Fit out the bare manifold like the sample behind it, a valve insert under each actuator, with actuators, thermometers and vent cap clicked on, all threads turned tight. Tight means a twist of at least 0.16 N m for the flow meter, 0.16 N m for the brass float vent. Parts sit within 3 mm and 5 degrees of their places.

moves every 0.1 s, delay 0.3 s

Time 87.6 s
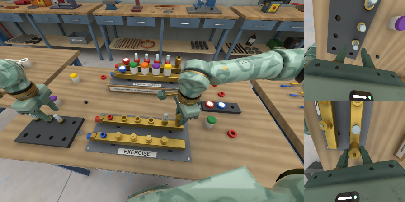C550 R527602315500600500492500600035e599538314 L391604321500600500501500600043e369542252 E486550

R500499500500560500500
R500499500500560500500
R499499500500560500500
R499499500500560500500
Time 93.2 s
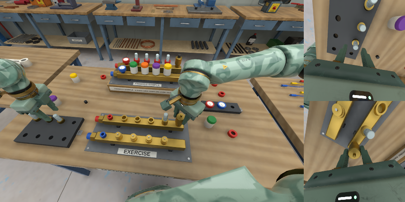C550 R527602315500600500453500588035e598536314 L391604321500600500501500600043e369542252 E486550

R500499500500560500500
R500499500500560500500
R500499500500560500500
R499499500500560500500
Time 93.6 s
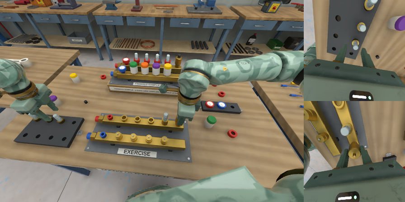C550 R527602315500600500539500592035e599540313 L391604321500600500501500600043e369542252 E486550

R499499500500560500500
R499499500500560500500
R499499500500560500500
R499499500500560500500
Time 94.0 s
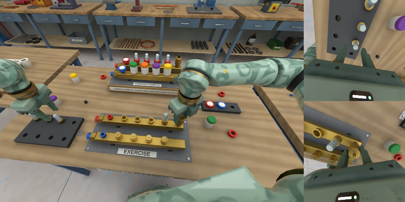C550 R527602315500600500596500528035e599546313 L391604321500600500501500600043e369542252 E486550

R499499500500560500500
R499499500500560500500
R499499500500560500500
R499499500500560500500
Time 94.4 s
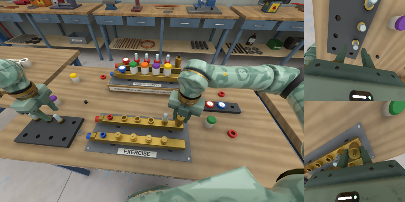C550 R527602315500600500588500453035e599551312 L391604321500600500501500600043e369542252 E486550

R499499500500555500500
R499499500500535500500
R499499500500513500500
hold
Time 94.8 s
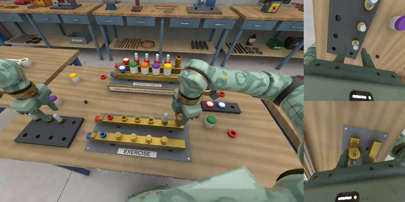C550 R527602315500600500511500401035e598559310 L391604321500600500501500600043e369542252 E486550

hold
R499499500500500500513
hold
R499499499500499500500
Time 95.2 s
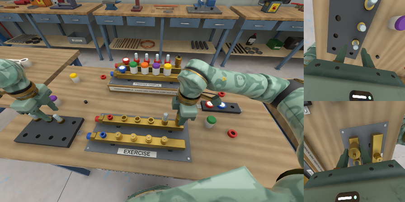C550 R527602315500600500499500400035e598560310 L391604321500600500501500600043e369542252 E486550

hold
R500500499500486500500
R501500500500463500500
R501499500500447500500
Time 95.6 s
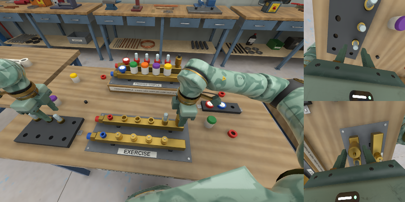C550 R527602315500600500499500400048e598559310 L391604321500600500501500600043e369542252 E486550

R500499499500441500500
R500500499500440500500
R500500499500440500500
R500499500500440500500
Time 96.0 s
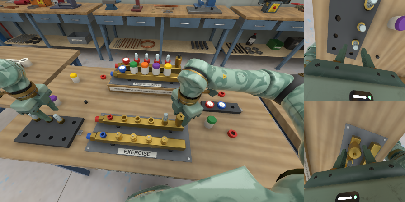C550 R527602315500600500562500421048e599554311 L391604321500600500501500600043e369542252 E486550

R500499500500440500500
R501499500500441500500
R501500499500441500500
R500500499500440500500
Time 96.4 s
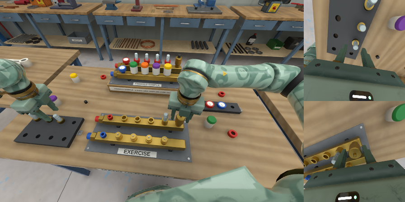C550 R527602315500600500600500498048e599548313 L391604321500600500501500600043e369542252 E486550

R500499499500440500500
R500499500500440500500
R500500500500441500500
R500500500500440500500
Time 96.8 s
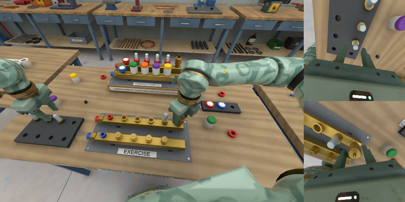C550 R527602315500600500565500576048e599542313 L391604321500600500501500600043e369542252 E486550

R501499499500440500500
R501499499500440500500
R500499500500440500500
R500499500499441500500
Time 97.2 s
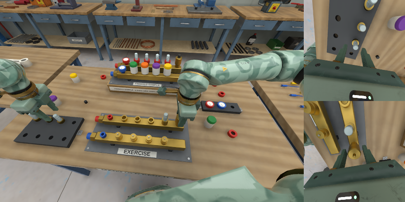C550 R527602315500600501483499599048e599537314 L391604321500600500501500600043e369542252 E486550

R500500500499441500500
R500500499500440500500e496485501
R500499499500440500500
R500499499500453500482
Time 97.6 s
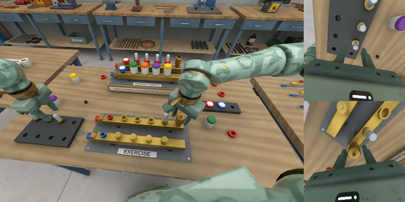C550 R527602315500600500413500550048e598532314 L391604321500600500501500600043e369542252 E486550

R501500500500477500500
hold
R500500500
R500500500500514500500
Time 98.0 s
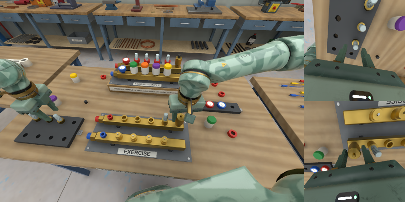C550 R527602315500600500401500487035e597528314 L391604321500600500501500600043e369542252 E486550

R500500500500537500494
R500500500500554500500
R500500500500559500500
R500500500500560500500
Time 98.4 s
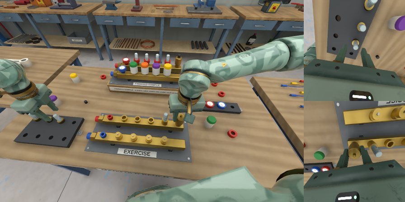C550 R527602315500600500401500511035e597529314 L391604321500600500501500600043e369542252 E486550

R500500500500560500500
R500500500500560500500
R500500500500560500500
R500500500500560500500
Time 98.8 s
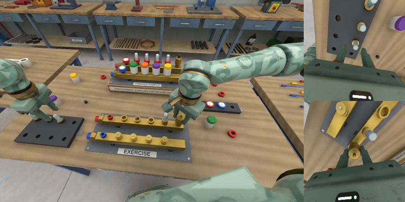C550 R527602315500600500445500584035e598534314 L391604321500600500501500600043e369542252 E486550

R500499500500560500500
R500499500500560500500
R500499500500560500500
R500499500500560500500
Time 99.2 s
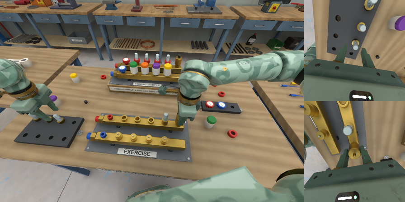C550 R527602315500600500530500595035e599540313 L391604321500600500501500600043e369542252 E486550

R500499499500560500500
R500499499500560500500
R499499499500560500500
R499499499500560500500
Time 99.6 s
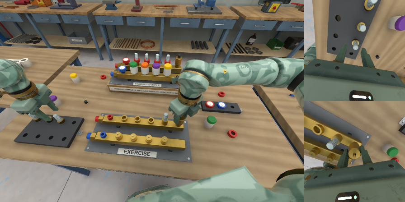C550 R527602315500600500593500537035e599546313 L391604321500600500501500600043e369542252 E486550

R499499499500560500500
R499499499500560500500
R499499500500560500500e499512498
R499499500500560501500
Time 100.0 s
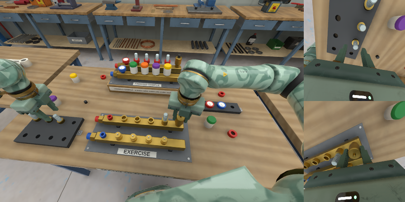C550 R527602315500600500587500452035e599552312 L391604321500600500501500600043e369542252 E486550

R499499500500560501500
R499499500500547500500
R499499500500524500500
R499500500500508500504
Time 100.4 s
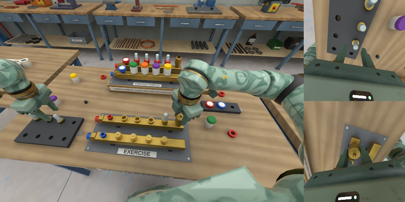C550 R527603315500600500519500402036e598558310 L391604321500600500501500600043e369542252 E486550

hold
hold
hold
hold
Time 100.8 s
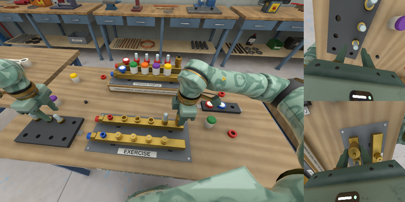C550 R527603315500600500498500400035e598559310 L391604321500600500501500600043e369542252 E486550

L501510502
L501521504
L500528503
L500530501
L500524500501500500500
L500516500
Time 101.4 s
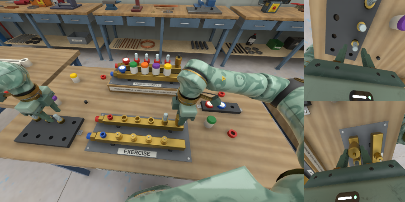C550 R527602315500600500498500400035e598559310 L391608322500600500501500600043e370544253 E486550

L500507500
hold
hold
R500500500500500500511 L500499499500500500474
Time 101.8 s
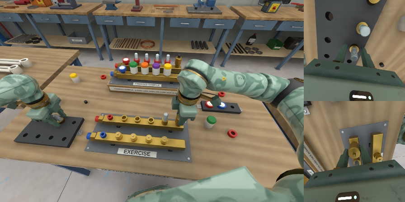C550 R527602315500600500498500400035e598559310 L391619322500600500501500600043e371549254 E486550

hold
hold
hold
R500499499
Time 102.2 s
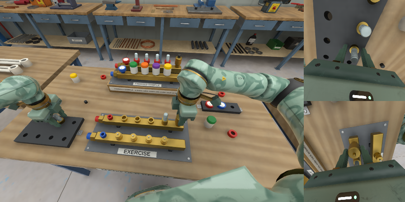C550 R527603315500600500498500400046e598559310 L391619322500600500501500600026e371549254 E486550

hold
L500499500
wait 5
R501500500
hold
hold
R500500499
hold
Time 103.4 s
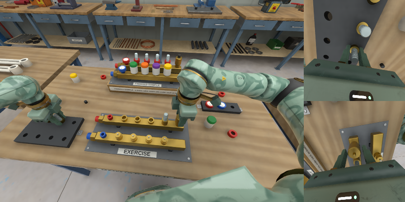C550 R527603315500600500498500400046e598559310 L391619322500600500501500600026e371549254 E486550

R501494499500499500500 L500496499
R502483500500498500500 L500489499
R507471503500495500500 L504480499500494500500
R515462506500491500500 L511474499500484500500
R527464512500489500500 L523472499500477500500
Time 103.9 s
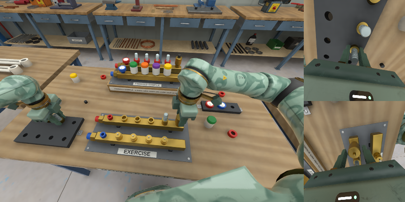C550 R528599315500600500499500400046e598557311 L391617322500600500501500600026e371548254 E486550

R539474517500488500500 L537474498500475501500
R546488521500488500512 L547478497500475501500
R548500523500488500500 L551482497500475500500
R548509523500488500500 L551485497500474499500
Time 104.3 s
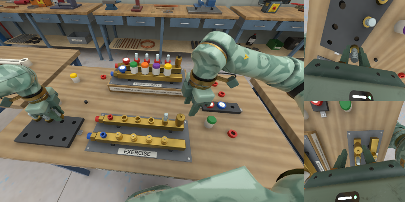C550 R538586320500600500514500401046e608547307 L401606322500600500472499596026e371542256 E486550

R547515523500488500500 L552488497500474499500e517483525
R545520522501488500500 L553490497500475500500
R544523522501488500500 L553491497501474500500
R544526521501488499500 L553493497501474499500
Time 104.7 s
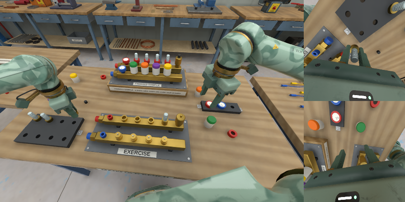C550 R559588330499600499532500405058e620543293 L423600321500600500438500579026e377536265 E486550

R542529521501488499500 L553494497501474499500
R539531520501488500500 L553495497500474499500
R534532517500488500500 L553496498500475499500
R527529513501489500500 L553497498501475499500
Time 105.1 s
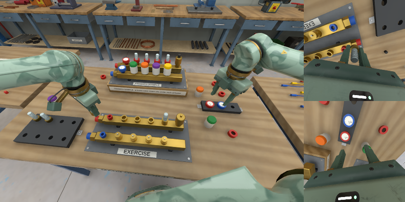C550 R578599339500600500548500412058e626542285 L445597319499600501414499551026e388529277 E486550

R516524508501491500500 L553498497501474500500
R508516504501494499500 L552499497501474500500
L553501497501475499500
L551504497501475499500
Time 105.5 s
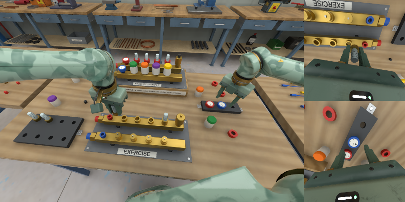C550 R590611345499600500561500421058e626544283 L468596318499600500401499515026e405523287 E486550

R499500499500500500500 L547505498501474499500
L538508498501477499500
L526510499501481499500
L514508500501487499500
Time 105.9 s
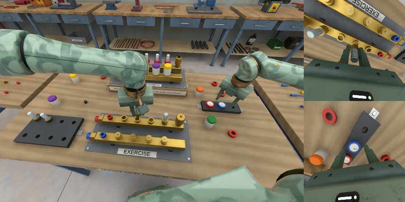C550 R590613345500600500563500423058e626544284 L490597317499600500403499478026e426519293 E486550

L505504500
hold
L499499500500500500500
L499499500
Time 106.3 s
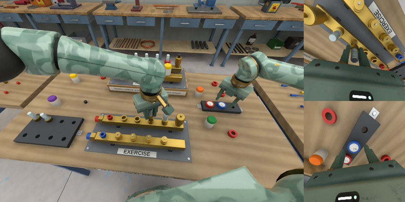C550 R590613345500600500563500423058e626544284 L498600317500600500409500459026e434520294 E486550

L500501499
L501504499499500500500
L501506499
L500507500
L500508500
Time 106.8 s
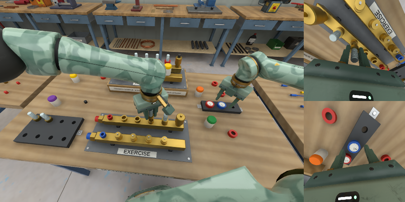C550 R590613345500600500563500423058e626544284 L498601317500600500409500459026e434521295 E486550

L500509499
L500507499
hold
L500502499
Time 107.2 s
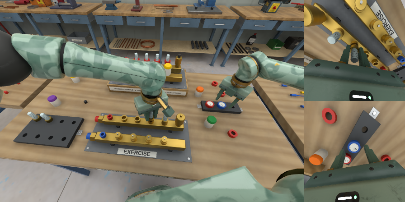C550 R590613345500600500563500423058e626544284 L498604317500600499409500459026e434523295 E486550

hold
hold
L500502499500523500500
L500502499499546500500
L501502499499556500500
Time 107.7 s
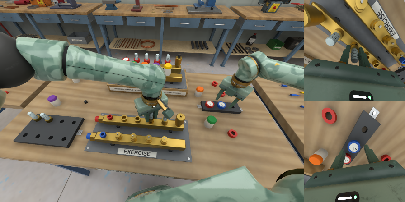C550 R590613345500600500563500423058e626545284 L498605317500600500409500459026e434523295 E486550

L501502499499557501500
L501502499499558501500
L501502499499558501500
L501502499499557501500
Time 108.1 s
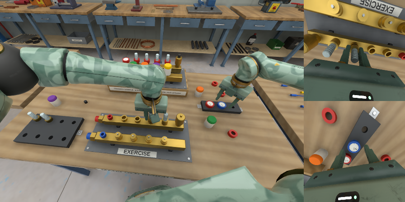C550 R590613345500600500563500423058e626544284 L498605317500600500405500530026e432530296 E486550

L501502499499557501500
L501502499499557501500
L502502499499557501500
L502502499499557500500e500522498
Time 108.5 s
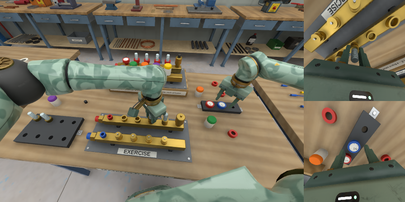C550 R590613345500600500563500423058e626544284 L498606317500600500458500591026e430538296 E486550

L502502499498557500500
L502502499498557500500
L502502499499558500500
L502501499499558500500
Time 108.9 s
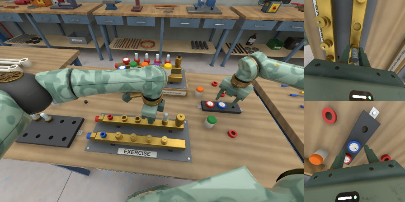C550 R590613345500600500563500423058e626545284 L498606317500600500529500596026e430544296 E486550

L502501499498557501500e502520496
L502501499499557501500
L502501499499557500500
L502501499499557501500
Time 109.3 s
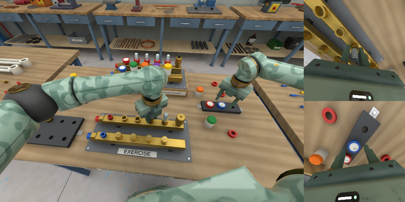C550 R590613345500600500563500423058e626545284 L498606317500600500594500533026e430553294 E486550

L502501499499557501500
L502501499499558501500e506519495
L502501499499554501500
L503501499499534500500
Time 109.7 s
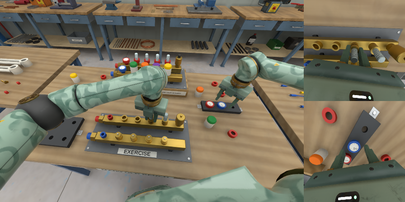C550 R590613345500600500563500423058e626545284 L498606317500600500588500453026e430559292 E486550

L503501499500513500500
hold
hold
L503501499500501499513
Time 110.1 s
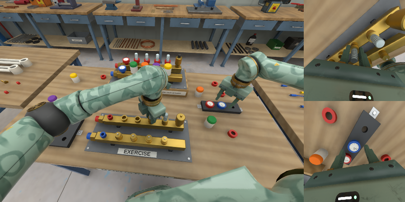C550 R590613345500600500563500423058e626545284 L498606317499600500554500416026e432564291 E486550

hold
L502501500500500500500
hold
L499498499500488500500
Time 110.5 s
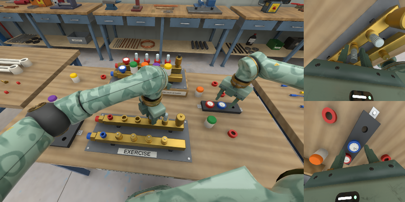C550 R590613345500600500563500423058e626545284 L498607317500600500553500415039e432564291 E486550

L500497499501466499500
L500497500501450499500
L500498500501445500500e497484504
L499499500500444500500
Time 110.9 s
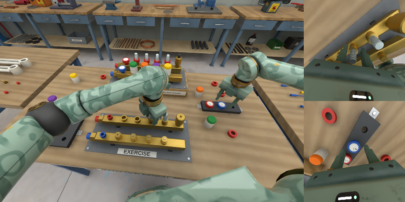C550 R590613345500600500563500423058e626545284 L498606317500600500571500429039e431562292 E486550

L500499500501444499500
L499499500501444499500
L499499499501444500500
L500500499501444500500e499486503
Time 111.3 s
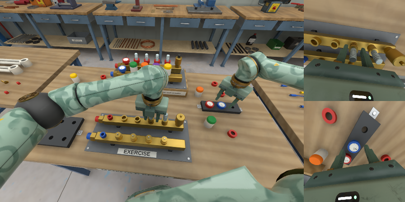C550 R590613345500600500563500423058e626545284 L498606317500600500600500503039e430555294 E486550

L500500499501445499500
L500500500500445499500
L499499500500444499500
L499499499501444500500
